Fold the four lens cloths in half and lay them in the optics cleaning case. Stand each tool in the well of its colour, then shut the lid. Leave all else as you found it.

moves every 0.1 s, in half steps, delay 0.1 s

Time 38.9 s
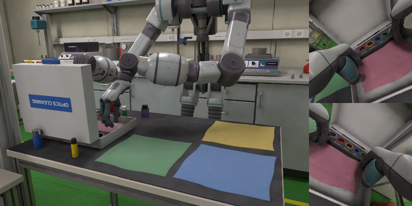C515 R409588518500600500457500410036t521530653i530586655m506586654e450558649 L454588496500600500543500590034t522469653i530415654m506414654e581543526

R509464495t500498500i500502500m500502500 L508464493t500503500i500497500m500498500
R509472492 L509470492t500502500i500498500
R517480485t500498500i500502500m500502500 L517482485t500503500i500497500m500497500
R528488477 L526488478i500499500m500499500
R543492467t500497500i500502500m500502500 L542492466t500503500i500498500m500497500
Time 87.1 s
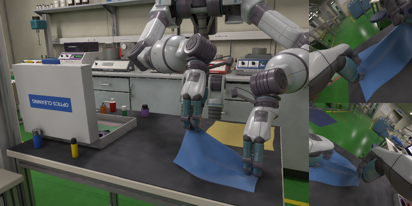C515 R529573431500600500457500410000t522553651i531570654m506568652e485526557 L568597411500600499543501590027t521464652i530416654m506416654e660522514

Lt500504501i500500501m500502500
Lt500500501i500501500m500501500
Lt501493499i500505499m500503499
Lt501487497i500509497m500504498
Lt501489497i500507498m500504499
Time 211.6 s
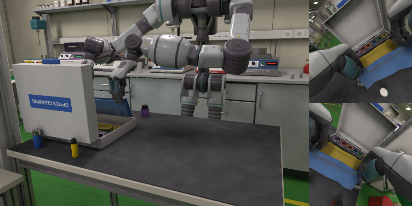C515 R417569536500600500457500410000t522553651i530572654m506567652e424528673 L461569515501600500543500590000t522448651i529430654m506432652e583527512

R488510477 L490510478
R488512477 L490510478
R490514478 L488512477
R490512478 L490514478
R491512480 L490514478e496494498
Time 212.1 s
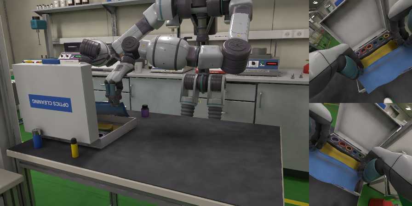C515 R414573529500600500457500410000t522553651i530572654m506567652e425532667 L457572508501600500543500590000t522448651i529430654m506432652e582527512

R491514480 L491514480
R490512478 L491512480
R491514480 L492514482
R491514480 L492514479
R491514480 L491514480
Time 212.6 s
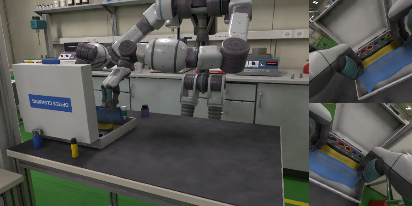C515 R411576524500600500457500410000t522553651i530572654m506567652e426534661 L455576503501600500543500590000t522448651i529430654m506432652e581526512

R492514482 L491514480
R492514482 L490514483
R492514482 L493514483
R492512482 L493514483
R493512483 L492512482
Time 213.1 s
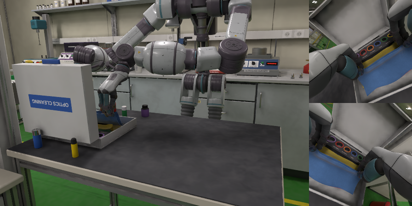C515 R408580519500600500457500410000t522553651i530572654m506567652e427536656 L452580498500600500543500590000t522448651i529430654m506432652e579526513

R493512483 L492512482
R492512482 L492512482e495494499
R492512482 L493512483
R491512485 L493510483
R493512488 L495512487
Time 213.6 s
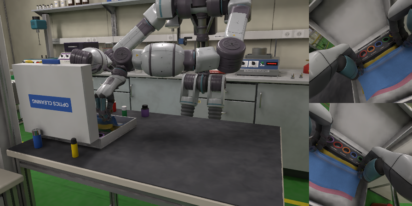C515 R406583514500600500457500410000t522553651i530572654m506567652e428538651 L450583493500600500543500590000t522448651i529430654m506432652e577525513

R494506490 L495506491
R498502492 L497504495
L498502497
R500502500
hold
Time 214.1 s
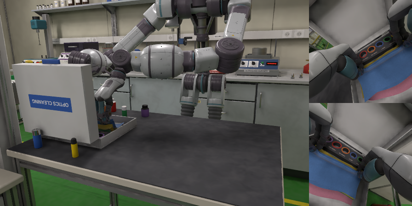C515 R405585511500600500457500410000t522553651i530572654m506567652e429539649 L449585491500600500543500590000t522448651i529430654m506432652e576526514

hold
hold
Rt501513495i499489496m500498500 Lt501487495i500511496m500502500
Rt500500499i500496499m500503501 Lt500499499i500503499m500497501
Rt499490501i500502500m500507502 Lt499509502i500497501m500494502
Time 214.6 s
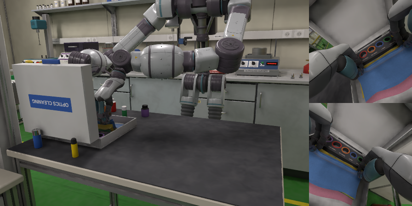C515 R405585512500600500457500410000t522553651i530572654m506567652e429539649 L449585491500600500543500590000t522448651i529430654m506432653e576526514

Rt499489502i500503501m500508502 Lt499510502i500496501m500494502
Rt499489502i500504501 Lt499510502
Rt500495501i500503501 Lt500504500
R500498500t500496500i500503500m500503500 Lt500504500i500497500m500497500
L500498500m500497500
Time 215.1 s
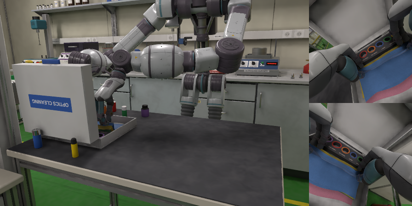C515 R405585512500600500457500410014t521540653i530575655m506575655e429539649 L449585491500600500543500590013t521459653i529426655m506426655e576526514

hold
Ri500502500m500501500 Li500499500
Rt501497500i500504500m500503500 Lt500503500i500496500m500496500
Ri500503500
Rt500498500
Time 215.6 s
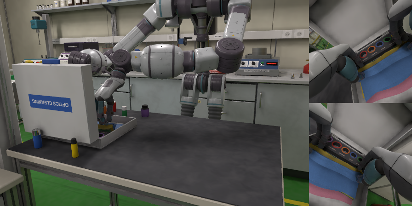C515 R405585512500600500457500410022t521537653i530579654m506579654e429539649 L449585491500600500543500590021t521463653i529421655m506421655e576526514

Rt500498500i500501500m500502500
R500496500t500497500i500503500m500503500 L500496500t500503500i500497500m500497500
R500492500t500498500i500502500m500502500 L500492500t500502500i500499500m500499500
R501490502t500496500i500504500m500504500 L501490502t500505500i500496500m500496500
R501488502t500498500i500502500m500502500 L502488503t501502500i500499500m500499500
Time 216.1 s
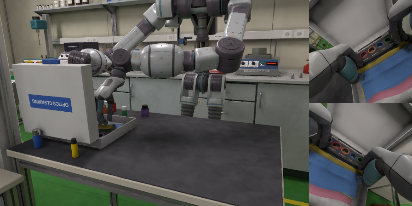C515 R405584512500600500457500410028t521534653i530582655m506583654e429538649 L449584491500600500543500590028t521466653i530418655m506418655e576525513

R503484505t500495500i500505500m500504500 L503484505t501504500i500496500m500496500
R504478507t500498500i500501500m500501500 L504478507t500501500i500499500m500499500
R507474512t500496500i500504500m500504500 L506474510t500504500i500496500m500496500
R511470514t500499500i500501500m500502500 L510470513t500501500i500499500m500499500e507488489
R513466518t500495500i500505500m500505500 L512466516t500504500i500496500m500496500
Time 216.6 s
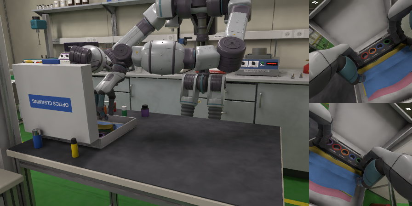C515 R406579513500600500457500410037t521529653i530586655m506586654e427537650 L450579492500600500543500590035t521470653i530414655m506414655e577525512

R513466518t500498500i500501500m500501500 L513466518t500501500i500499500m500499500
R510468517t500495500i500504500m500504500 L513470518t500504500i500496500m500496500
R509474515t500498500i500501500m500501500 L509472515t500501500i500499500m500499500
R507480512t500496500i500505500m500504500 L507478512t500505500i500496500m500496500
R505488509t500493500i500507500m500507500 L504488507t500507501i500494500m500494500
